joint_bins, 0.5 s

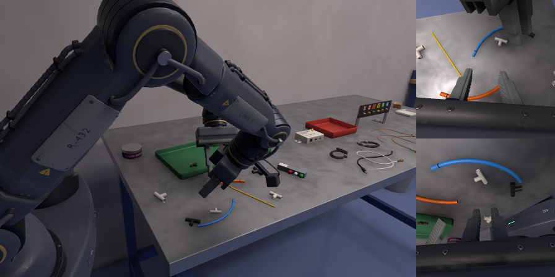R joints -10 45 0 84 9 75 52, 444 -53 62, -42 38 -82, -67 -74 -1, 16. L joints 23 55 53 88 -31 56 -64, 506 20 62, -8 -57 -82, -99 13 0, 42. Torso joints 475. Camera 255 -583 427, 31 87 -38, 95 -32 3

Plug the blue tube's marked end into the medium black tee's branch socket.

132 113 129 159 116 124 104 37 85 166 128 67 123 178 84 96 128
